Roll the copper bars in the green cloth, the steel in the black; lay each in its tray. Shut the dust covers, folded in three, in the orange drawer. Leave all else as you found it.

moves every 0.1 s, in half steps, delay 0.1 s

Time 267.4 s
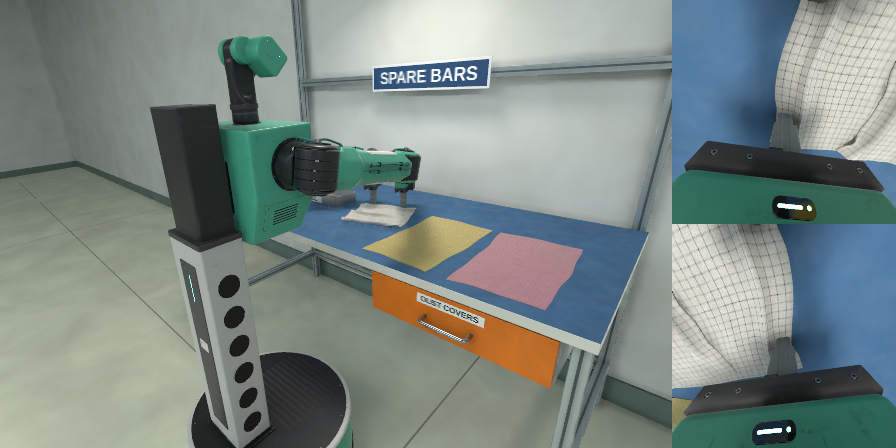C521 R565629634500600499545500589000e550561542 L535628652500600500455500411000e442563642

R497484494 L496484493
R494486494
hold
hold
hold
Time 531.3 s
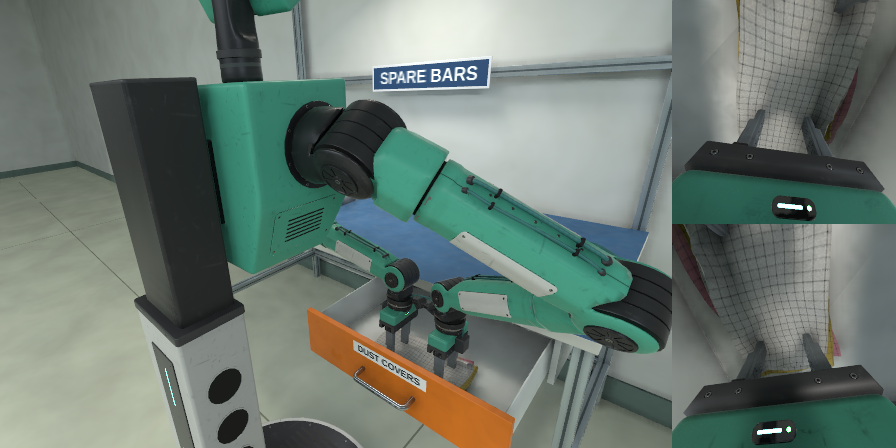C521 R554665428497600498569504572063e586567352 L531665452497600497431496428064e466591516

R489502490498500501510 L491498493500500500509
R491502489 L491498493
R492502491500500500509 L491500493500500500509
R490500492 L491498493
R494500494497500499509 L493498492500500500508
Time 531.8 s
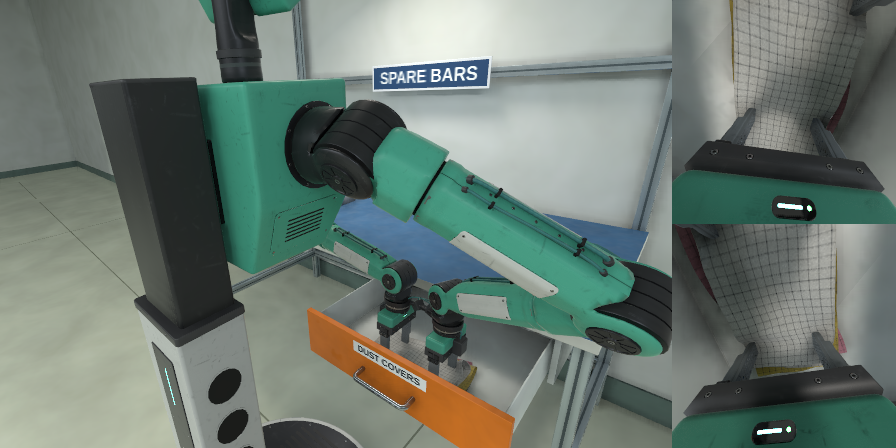C521 R553665426497600498569503572081e585567350 L529664451497600498431496428082e466592515

R495502496
L497498499
L498492501
L498492501
L498498501
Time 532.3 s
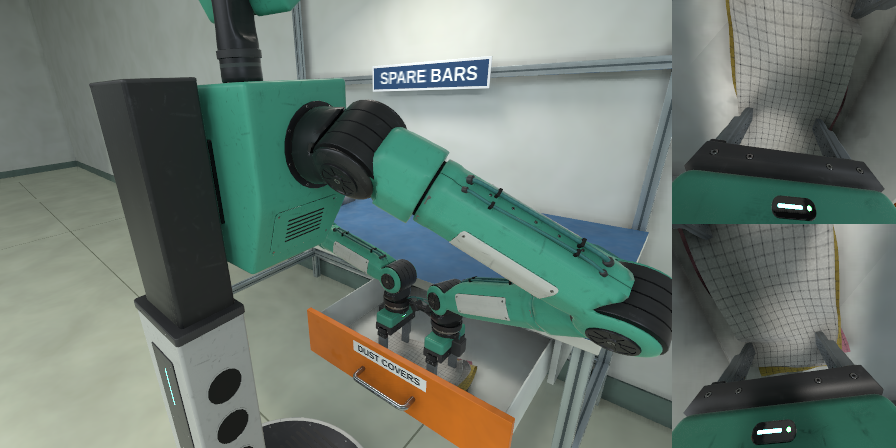C521 R552665425498600497569504572090e585567350 L529664450497600498431496428090e466592516

L498502501
R497500499 L497502499
L497502499
hold
L498502501
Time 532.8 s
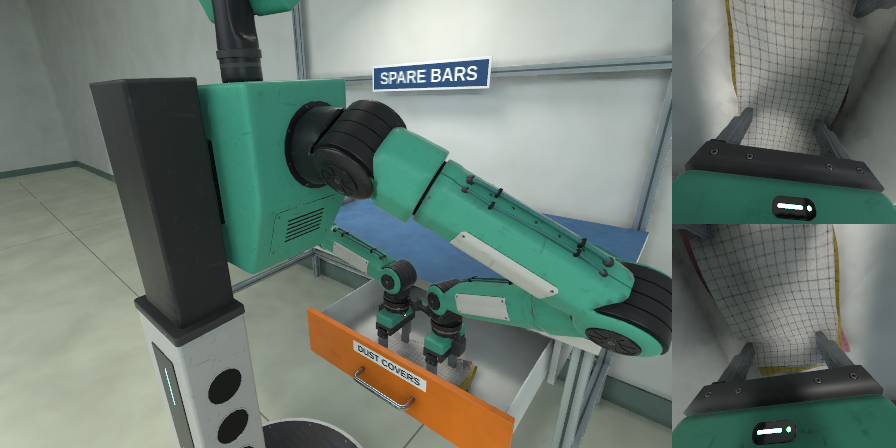C521 R552665425498600497569504572090e585567350 L529664450497600498431496428090e466592515

hold
L497500499
L497500499
hold
L497502499
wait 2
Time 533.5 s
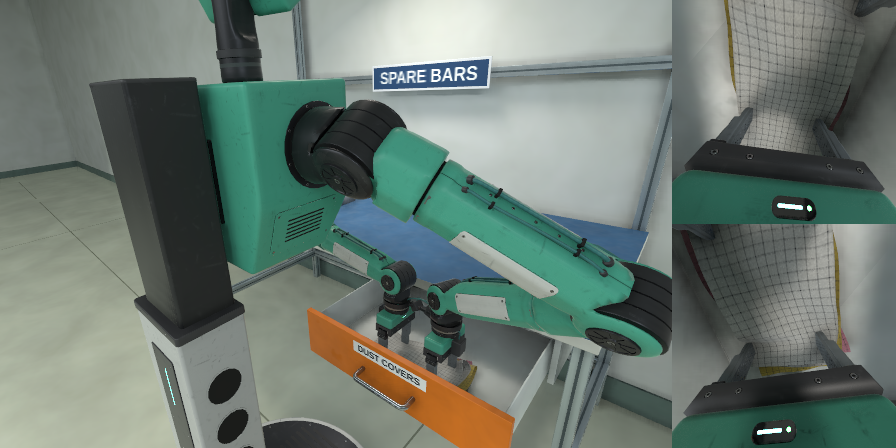C521 R552665425498600497569504572090e585567350 L529665450497600498431496428090e465592515

hold
hold
hold
hold
hold
L498502501
hold
L497500499
hold
hold
hold
R499502498 L497502499
hold
hold
hold
R497500499
hold
hold
hold
hold
R500502500
hold
hold
R497500499
hold
hold
hold
R499502498
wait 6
R497492499 L498492501
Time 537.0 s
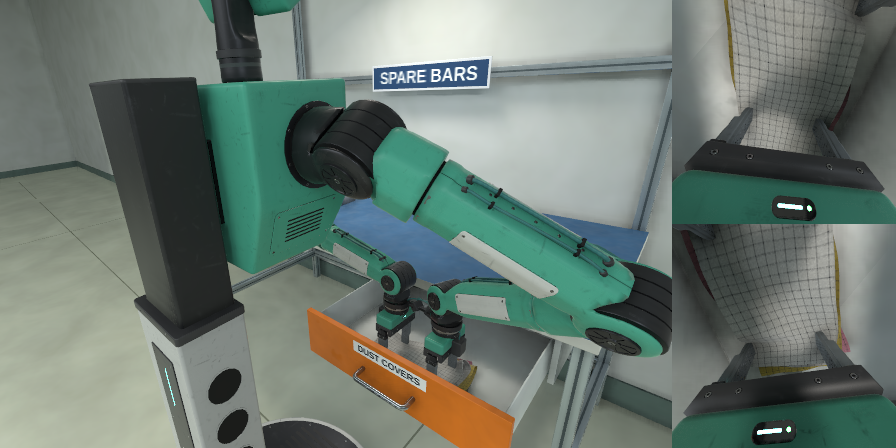C521 R552665425498600497569504572090e585567350 L529665450497600498431496428090e465592515

R497484499 L498482501
R498474501 L498474501
R499466503 L498468501
R504464507500500500500 L503464505
R509466511 L509466511
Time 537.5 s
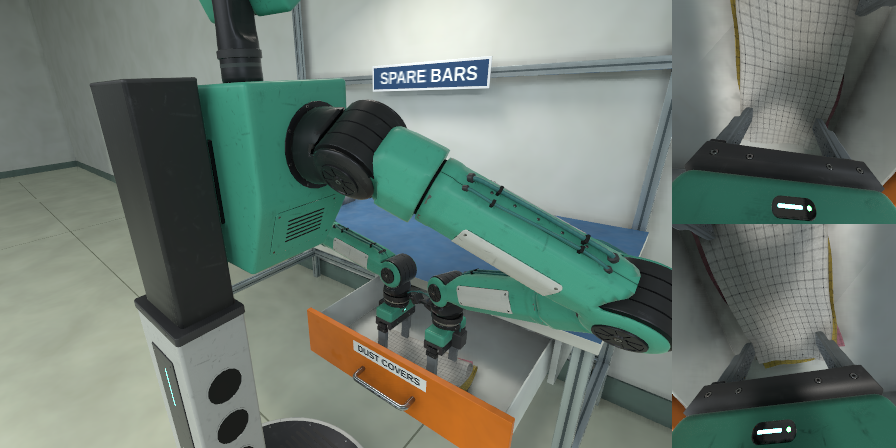C521 R553658426497600497569504572090e587564349 L529658451497600498431496428090e466590517

R514470515 L514470515
R515474517 L514474515
R511480514 L513478513
R508484509 L508484509
R503490505 L503492505
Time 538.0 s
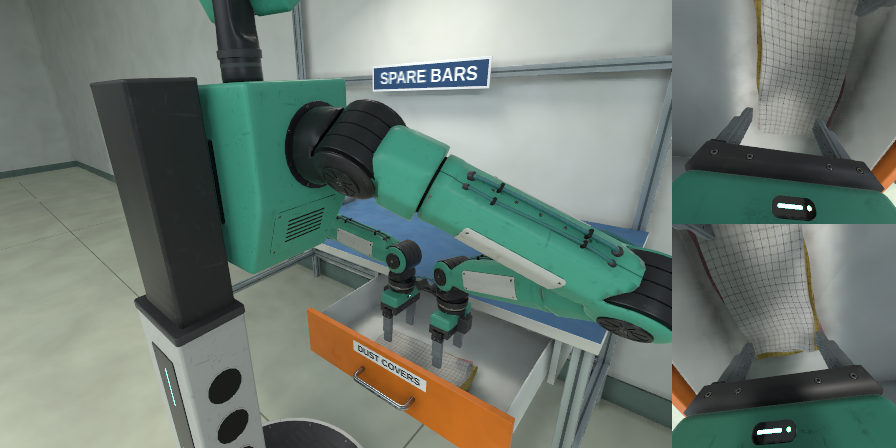C521 R556652429497600497569504572090e588562350 L533652455497600498431496428090e468587520

hold
hold
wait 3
R498490501e501490502 L497490499e501488502
R498476501e501474502 L497474499e501474502
R497460499e501462502 L498460501e501462502
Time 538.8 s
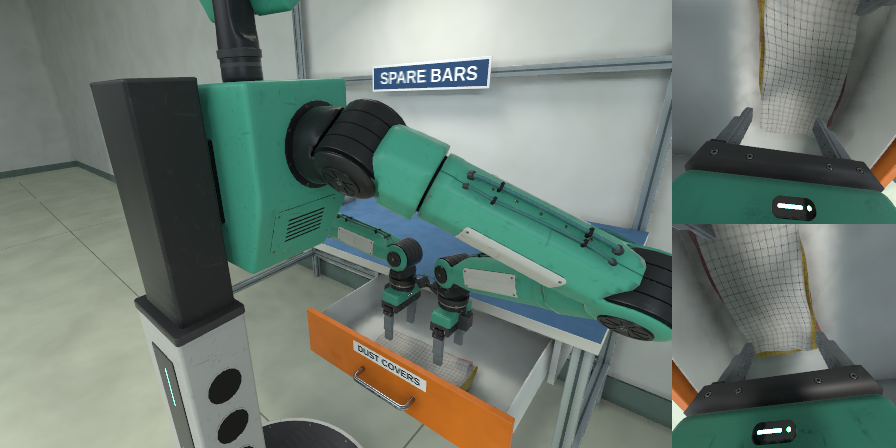C521 R557650430497600497569504572090e588559351 L533650455497600498431496428090e468584520

R497450499e502456499 L497452499e501458502
R497448499e501454497 L497448499e501456502
R497452499e500456500 L500452500e501456502
R498456501e500458500 L500456500e501458502
R498458501e500460500 L497458499e500460500
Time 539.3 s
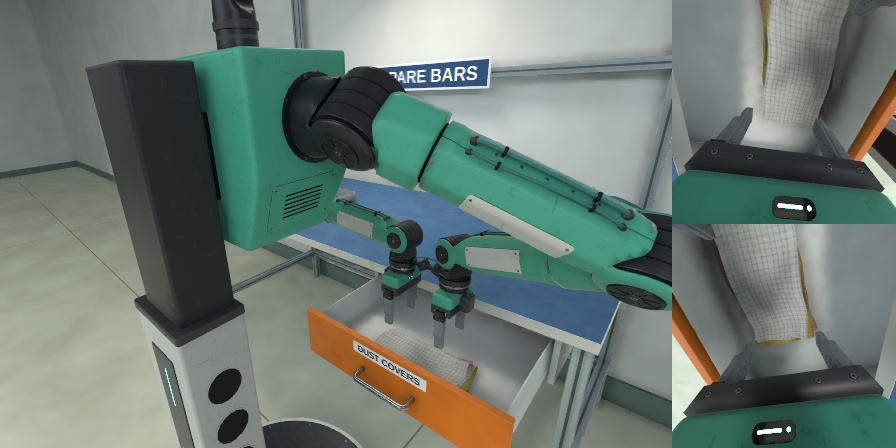C521 R556637430497600497569504572090e589547350 L533637455497600498431496428090e468572520

R497458499e500458500 L497458499e500460500
R497460499e500460500 L497460499e500460500
R498466501e499462503 L497466499e500462500
R498478501e499470503 L498478501e499468498
L498490501
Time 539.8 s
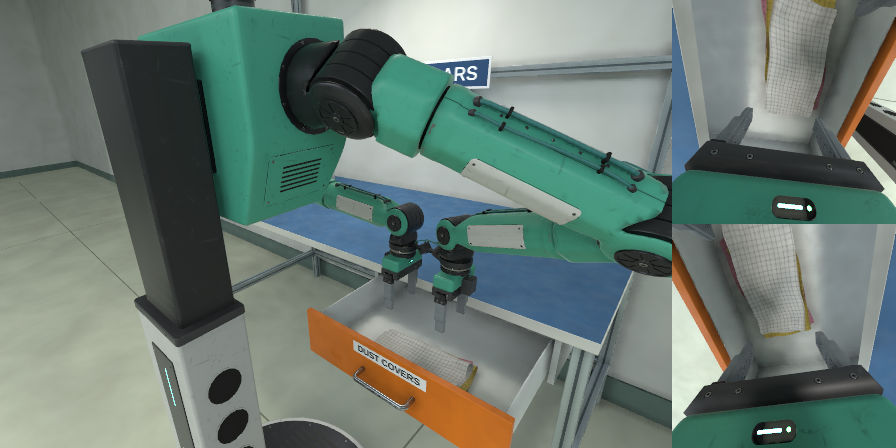C521 R557627430497600497569504572090e589537351 L533627455497600498431496428090e468562520

R497498499
hold
hold
R497496499
R495496499502500499494 L495494503
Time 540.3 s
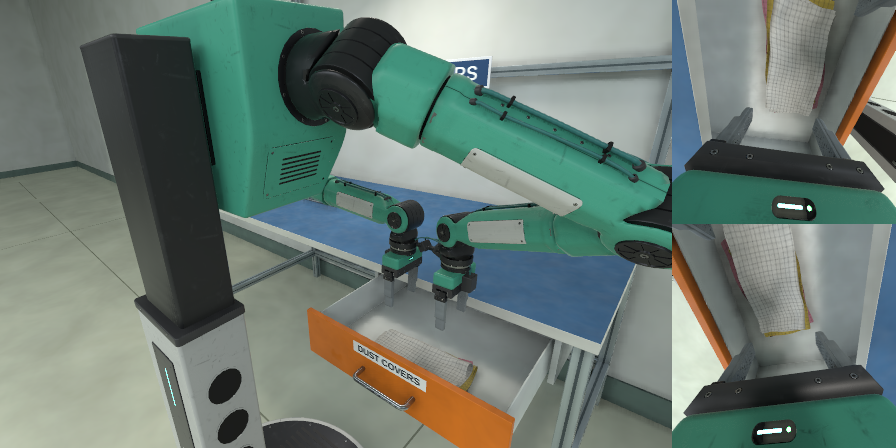C521 R557627430497600497569504572090e588537351 L533627455497600498431496428090e468562520

R489494493506500494500 L487486510499500498500
R481492488510500489490 L481478518501500497500
R475488485514500485500 L474470527502500496500
R471486482518500483489 L469464534502500496500
R463484477519500482500 L466464541
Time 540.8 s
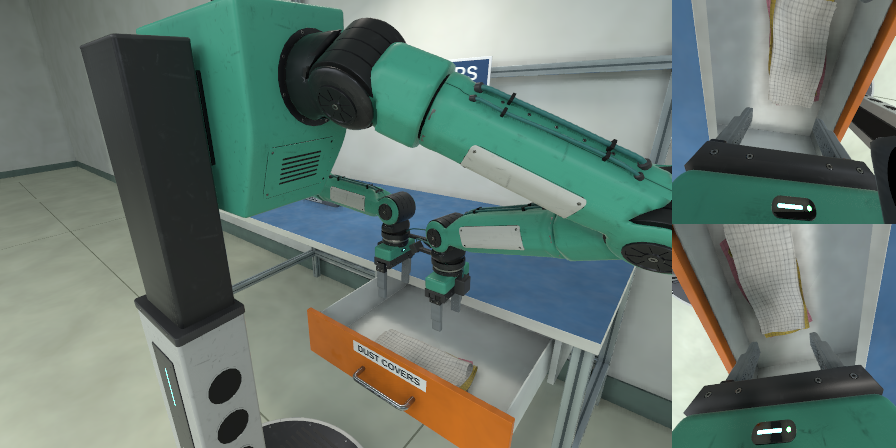C521 R552625426508599508569489572063e586536345 L528620461500600499431499428090e463560527

R460486475520500479489 L464468545502498499500
R462492476520500479500 L461472548
R466496478520500479490 L460474551
R463500477520498479500 L463476552
R458500476519498482489 L465478551
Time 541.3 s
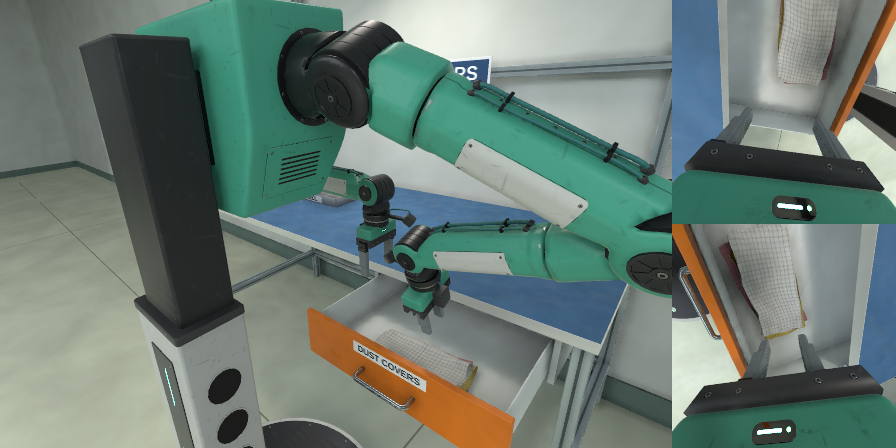C521 R542623420526593527564463567042e580538336 L518612474500600499431500427090e452555540

R457500474521500481500 L464478549
R457502474520500479489 L462478550
R457502474520500479500 L463478552e456470540
R458500476520500479492 L463476552
R462502478518500480500 L463476552
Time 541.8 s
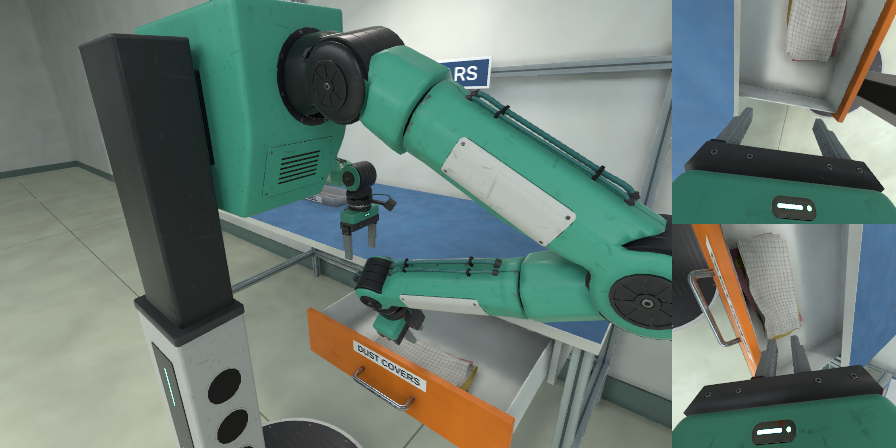C521 R531623412542579544555439557012e571545330 L508606488500600499431500427090e439548550

R463506480516498484496 L462478550
R459514478513498487500e473528497 L460482551
R456522477512500488493e469536502 L462486553
R456530480512500488500e464540502 L462488553
R462536483510500489500 L463490552
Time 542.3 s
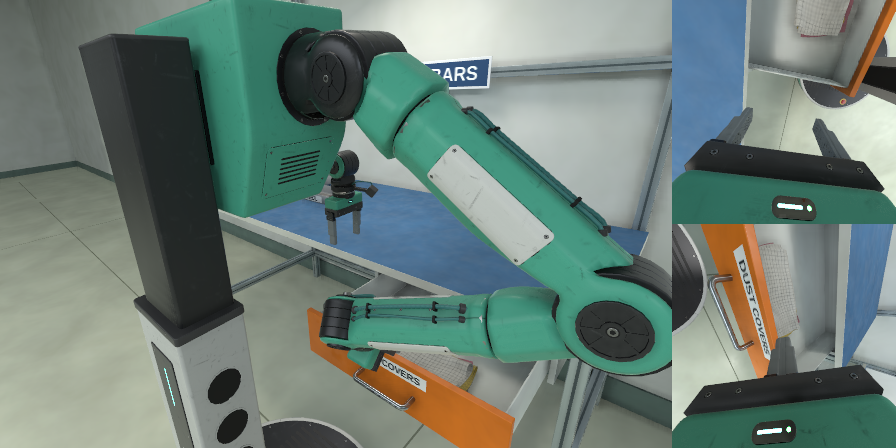C521 R520628407551567554546426548000e562555328 L498602502500600500431500427090e423541558

R474546492 L462490550
R484554500 L461490551
R491552505500500500500 L462492550
R494546506 L467494543
R496538505 L475494533
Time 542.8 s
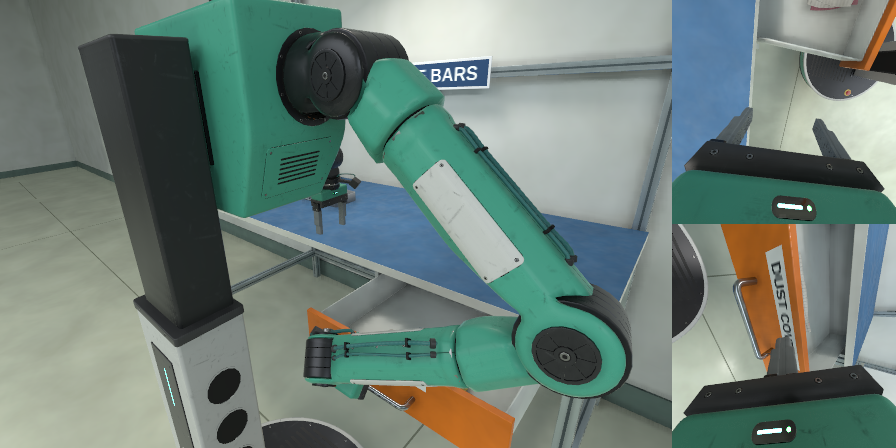C521 R516642407553564556544423546000e555563331 L488600516500600500431500427090e408534562

R497526502 L483494522
R498512501 L492496510
hold
L499500498500500500500
hold
L497498499
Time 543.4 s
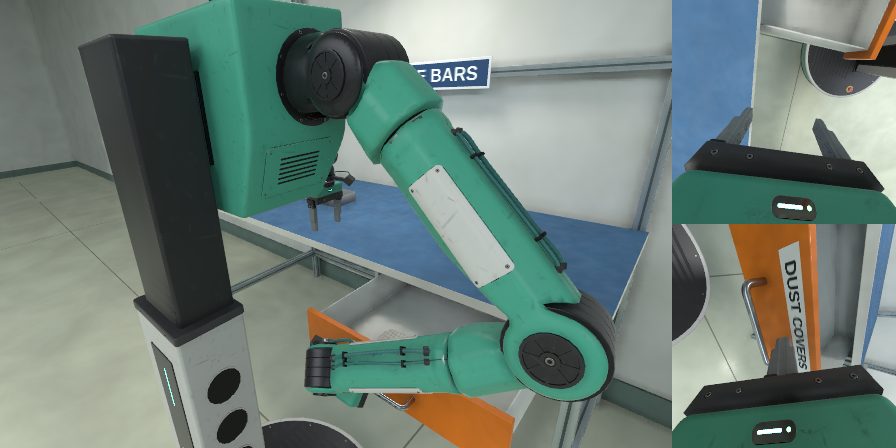C521 R515646407553564556544423546000e554564333 L485599519500600499431500427090e404533562

hold
R501500497
hold
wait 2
R502498503e505500509
R507498508e509500511
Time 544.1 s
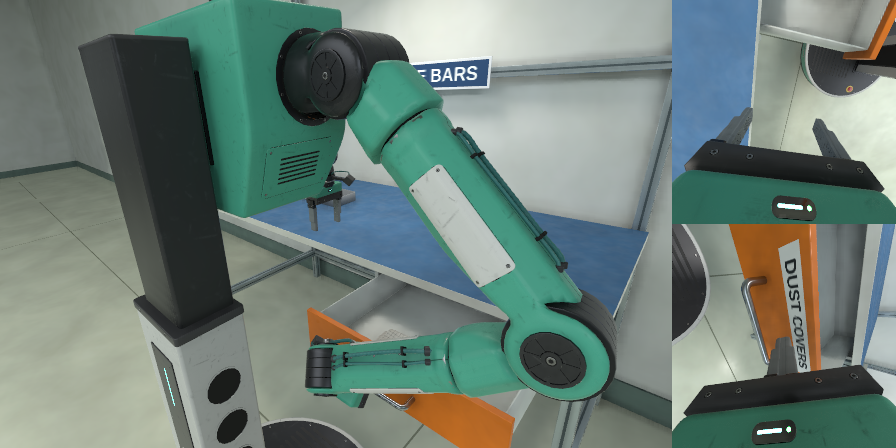C521 R516646407553564555544423546000e555564333 L485599519500600499431500427090e404532562

R509500511
R511500510
R510498508
R508498509
R508498509
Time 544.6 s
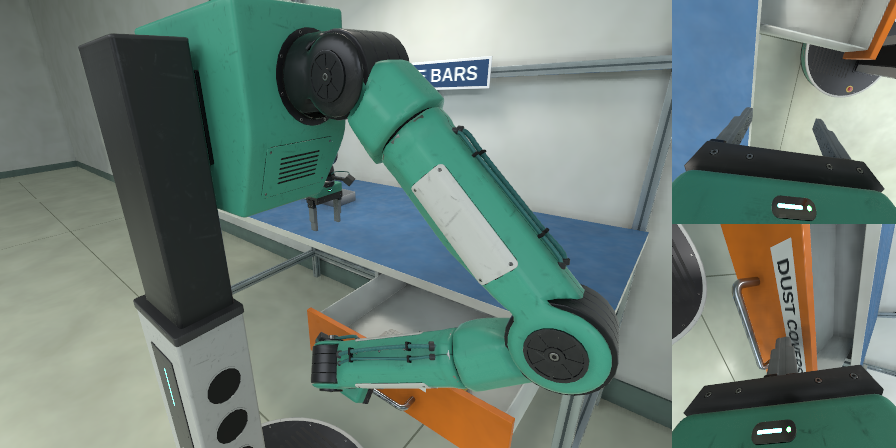C521 R518646410553564555544423546000e556564334 L485599519500600499431500427090e404533562

R508498509
R506500506
hold
hold
R507500508
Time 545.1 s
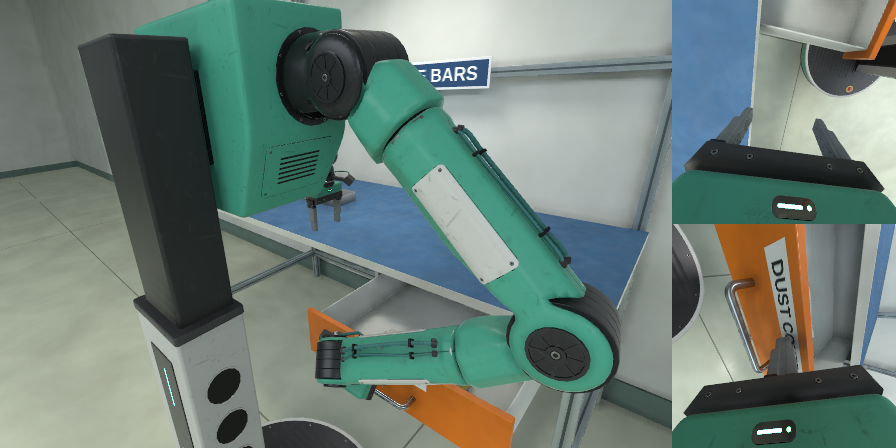C521 R520646411553564555544423546000e557564335 L485599519500600500431500427090e404533562

R514500515
R518500519
R521500520
R522498522
R523498524
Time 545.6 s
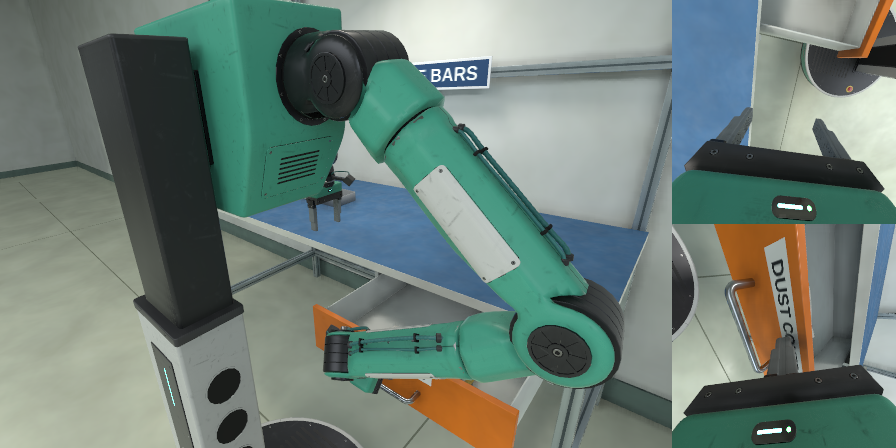C521 R524646416553564555545424547000e559563336 L485599519500600499431500427090e404533562

R527498526
R528498528
R527498526e515500517
R523498524e515500517
R526498524
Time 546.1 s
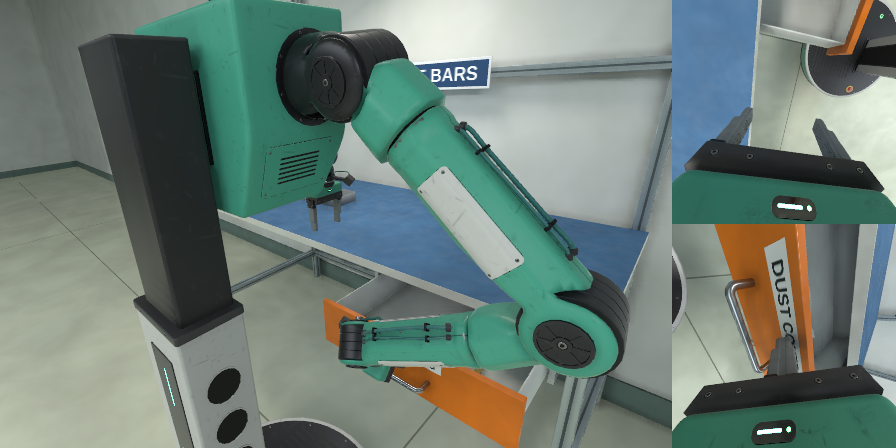C521 R531646423553565555545424547000e562563340 L485599519500600499431500427090e404533562

R527498526
R526498524
R525498522
R525498522
R525498522
